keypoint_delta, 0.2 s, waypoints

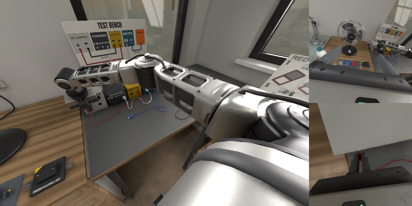R -331 372 379, -16 95 26, 86 0 52, 10. L -393 -14 -182, -37 29 88, 92 -2 39, 110. Base. Head -39 41. Camera 423, 0 66 75, 100 0 0

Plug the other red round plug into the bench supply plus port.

R495499509508500506491500496 L500500500 B500500500 E501500
